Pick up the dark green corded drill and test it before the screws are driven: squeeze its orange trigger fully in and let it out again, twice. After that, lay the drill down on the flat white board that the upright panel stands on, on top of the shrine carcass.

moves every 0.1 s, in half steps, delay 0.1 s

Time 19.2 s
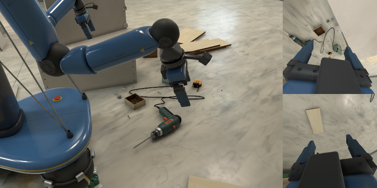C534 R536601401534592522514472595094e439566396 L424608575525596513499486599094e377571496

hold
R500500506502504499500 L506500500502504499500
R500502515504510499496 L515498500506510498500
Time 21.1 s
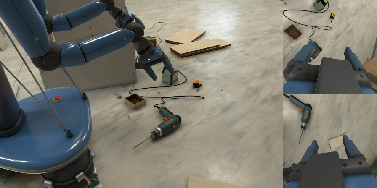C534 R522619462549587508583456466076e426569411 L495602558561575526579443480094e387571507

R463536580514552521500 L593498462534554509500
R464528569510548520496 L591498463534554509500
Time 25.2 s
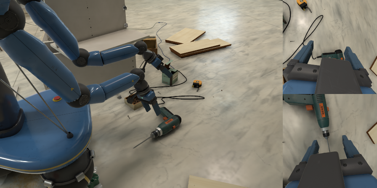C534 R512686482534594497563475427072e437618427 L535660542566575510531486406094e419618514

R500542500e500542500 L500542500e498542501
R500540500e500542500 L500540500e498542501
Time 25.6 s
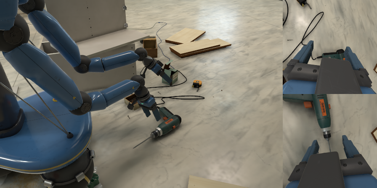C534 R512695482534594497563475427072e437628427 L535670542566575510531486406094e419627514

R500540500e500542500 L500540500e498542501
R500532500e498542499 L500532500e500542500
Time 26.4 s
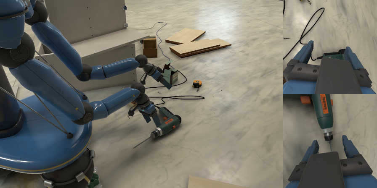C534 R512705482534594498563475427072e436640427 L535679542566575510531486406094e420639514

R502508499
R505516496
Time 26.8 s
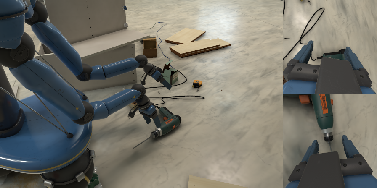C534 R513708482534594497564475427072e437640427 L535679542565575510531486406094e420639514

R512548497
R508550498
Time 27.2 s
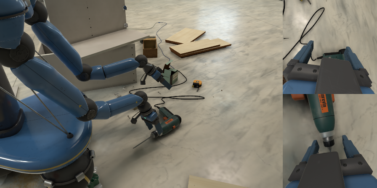C534 R515719481534594497563475427072e440638430 L535679542565575510531486406094e420639514

R502534499
R502520499
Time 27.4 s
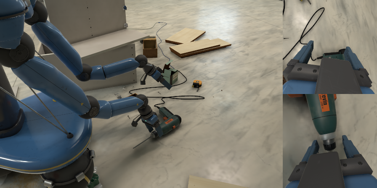C534 R516723481534594497563475427072e442636432 L535679542565575510531486406094e420639514

R502508499
R500502500
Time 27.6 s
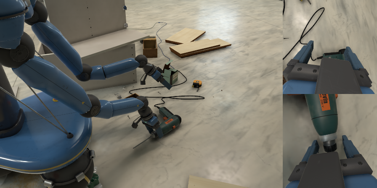C534 R516725481534594497563475427072e444635433 L535679542565575510531486406094e420639514

hold
R500500500500500500460
R500500500500500500460
R500498500500500500460
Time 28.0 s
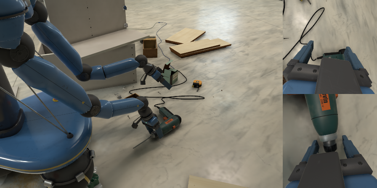C534 R516725481534594497564475427072e444635433 L535679542565575510531486406094e420639514

hold
R500500500500500500460
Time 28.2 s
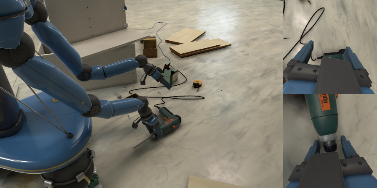C534 R516725481534594497563475427056e444635433 L535679542565575510531486406094e420639514

R500500500500500500460
R502500499500502500490
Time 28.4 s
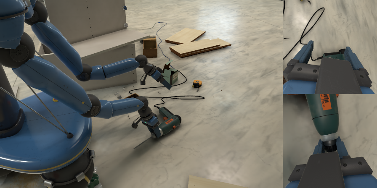C534 R516725481534594498564475427037e444635433 L535679542565575510531486406094e419639514

R501500502500502500490
R501500502499502498490
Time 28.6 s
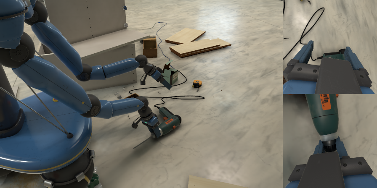C534 R516725481533594497564475427035e444635433 L535679542565575510531486406094e420639514

R500500500499502498490
hold
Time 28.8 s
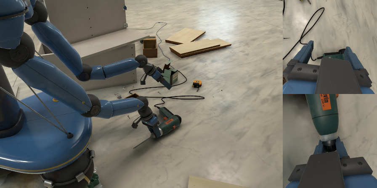C534 R516725481534594497564475427034e444635433 L535679542565575510531486406094e420639514

hold
hold
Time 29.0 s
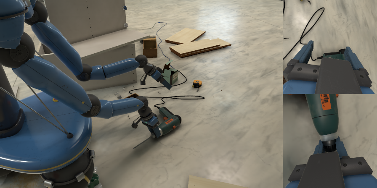C534 R516725481534594497564475427034e444635433 L535679542565575510531486406094e420639514

hold
hold
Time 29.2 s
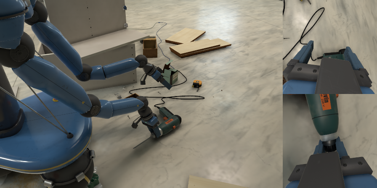C534 R516725481534594497564475427034e444635433 L535679542565575510531486406094e420639514

hold
R497500503502504499500
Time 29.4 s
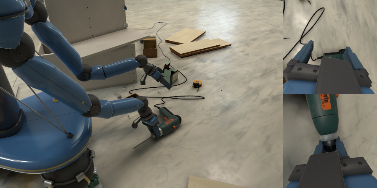C534 R516725481534594497564475427034e444635433 L535679542565575510531486406094e420639514

R493498506502506499500
R483498513500510500500
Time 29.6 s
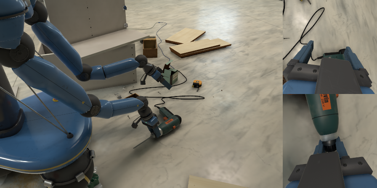C534 R515725481534594497563475426034e444635433 L535679542565575510531486406094e420639514

R475496520500516500500
R466496525502520499500
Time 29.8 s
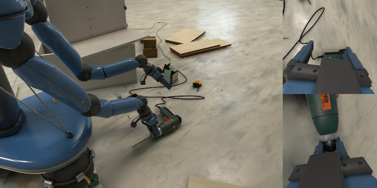C534 R514725482534594495559475424034e443635434 L535679542565575510531486406094e420639514

R458494529502522499500
R457496531500524500500
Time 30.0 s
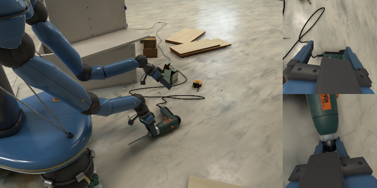C534 R510725484533594492552475419034e442634436 L535680542565575510531486406094e420639514

R459496531500522500500
R462498526502520501500
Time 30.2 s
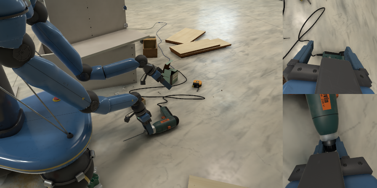C534 R505725488533594489544474414034e441633439 L535679542565575510531486406094e420639514

R469500522502516501500
R480500516500510500500
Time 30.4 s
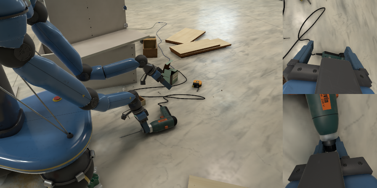C534 R501725490532594486536475410034e440632442 L535679542565575510531486406094e420639514

R488500510500506500500
R493500504
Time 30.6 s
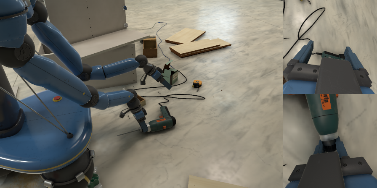C534 R499725492531594485532475409034e440630444 L535679542565575510531486406094e420639514

hold
hold
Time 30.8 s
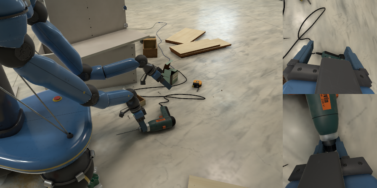C534 R498725493531594484530475408034e440630445 L535679542565575510531486406094e420639514

R498500501500498500538
hold
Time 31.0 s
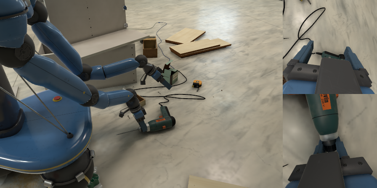C534 R498725493531594485530475408034e440630445 L535679542565575510531486406094e420639514

hold
hold
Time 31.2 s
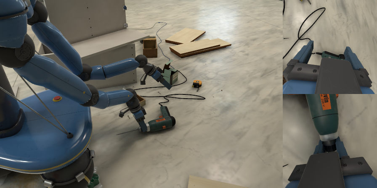C534 R498725493531594484530475408034e440630445 L535679542565575510531486406094e420639514

hold
hold
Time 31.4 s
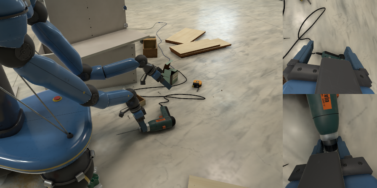C534 R498725493531594485531475408043e440630445 L535679542565575510531486406094e419639514

hold
hold
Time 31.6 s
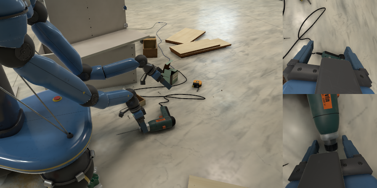C534 R498725493531594485531475408072e440630445 L535679542565575511531486406094e419639514

hold
R502494499
R504482499
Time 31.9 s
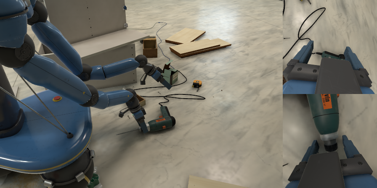C534 R498725493531594485531475408072e440630445 L535679542565575510531486406094e419639514

R513462500504496499503
R523442502505494496504
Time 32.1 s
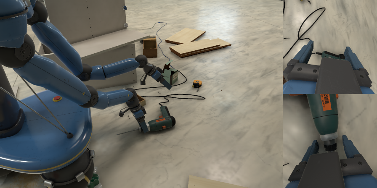C534 R498723493531594485531475408072e440631443 L535679542565575510531486406094e420639514

R538424501508492493500
R548410499512488492500
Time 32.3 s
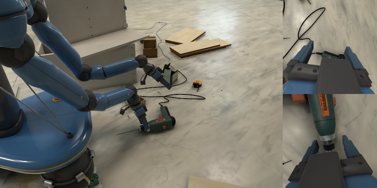C534 R501717493532594488533477409076e438634439 L535679542565575510531486406094e420639514

R550406494514486492500
R549406490514484490503
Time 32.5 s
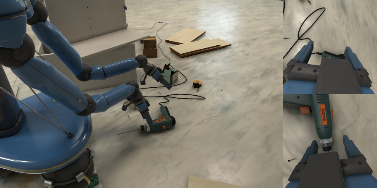C534 R506707493535593494537480409076e437637435 L535679542566575510531486406094e420639514

R543404483516482489500
R539402478516482491500
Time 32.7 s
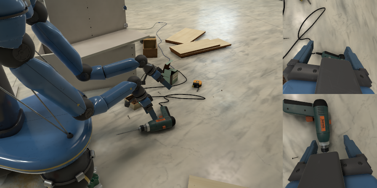C534 R511697492539592501541484410079e436639431 L535679542566575510531486406094e420639514

R533402478518480491500
R526400476520478490503 L499500498
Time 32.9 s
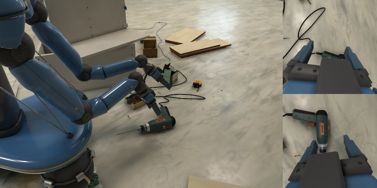C534 R515686490542590510547488413079e435640427 L535679542566575510531486406094e420639514

R517398474521478492500 L495504491
R514398475521476494500 L489510482
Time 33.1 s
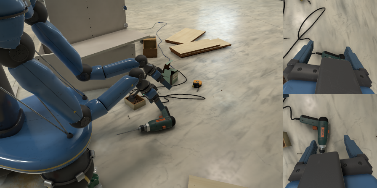C534 R518675487544588521554493416082e435642423 L535680542565575510531486406094e419639514

R510398478522474498500 L480520466499500502500
R507396481523472500503 L473528452
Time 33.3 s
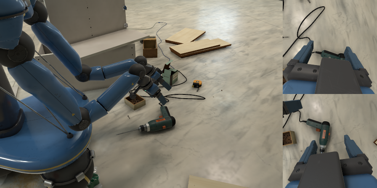C534 R520664484543585532561498421082e435642420 L534681540565575510531486406094e418640513

R507396481523472500500 L471538436499498504500
R511396480521472502500 L472542427500498506500
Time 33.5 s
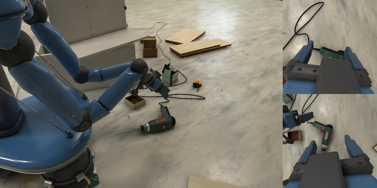C534 R520652482539581543569505428085e438642418 L531684534565576510531486406094e415642511

R515396479520472503500 L475548422497500511500
R518400476518474503503 L475552422494502521500
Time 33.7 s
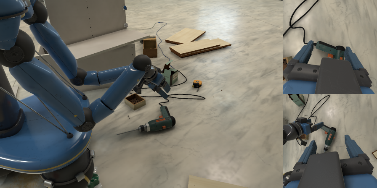C534 R521641480534577554577511437085e443640417 L528688526563577510533486406094e412643508

R517412474513476502500 L473552422493504525500
R517426472509480502500 L467552424493506527500
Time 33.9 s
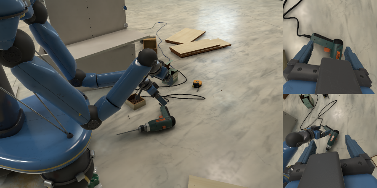C534 R523630477527574562582515446088e450637417 L525694518557582508533487407094e412643506

R512450478505488503500 L464546433493504527500
R506470486502492501500 L467536443495504524500
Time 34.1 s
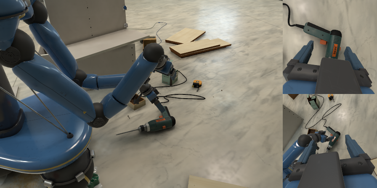C534 R525621474522571567586518453088e457634416 L521700509548587505532488406094e413643504

R503486495 L476524459497502518500
L485514477497502511500
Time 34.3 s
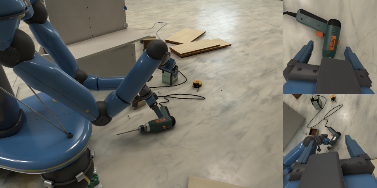C534 R526618472519571568588519456088e460632415 L518705503540592503532489406094e415642503

L491506490
R500500500 L497500497
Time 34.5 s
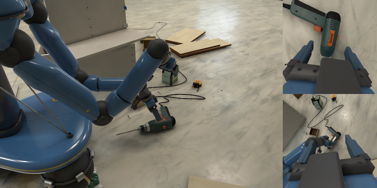C534 R526617472519571568588519456088e460631415 L516706500536593502532490406094e416642502

hold
hold
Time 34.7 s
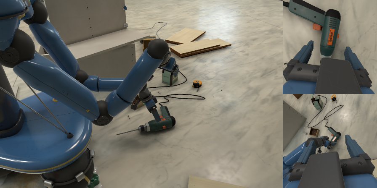C534 R526617472519571568588519456088e460631415 L516706499535593502532489406094e415642502

L502506499
L504516499
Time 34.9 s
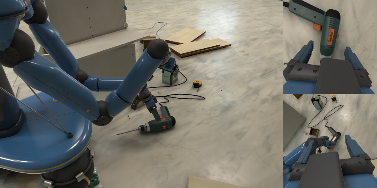C534 R526617472519571568588519456088e460631415 L516707499535593502532489406094e415642502

L506530500
L508540500
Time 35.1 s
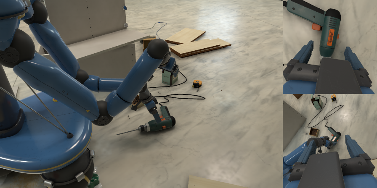C534 R526617472519571568588519456088e460631415 L516709499535594501532489406094e416641502

L508546500
L506550498
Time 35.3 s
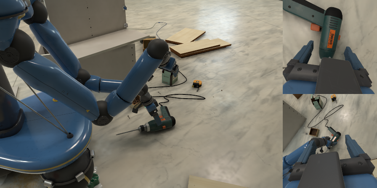C534 R526617472519571568588519456088e460631415 L517714499535594501532489406094e418641502

L506548500
L504546501
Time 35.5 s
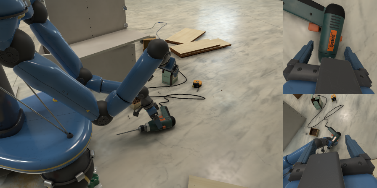C534 R526617472519571568588519456088e460631415 L518720499535594501532489406094e421639502

L504534501
L502520499
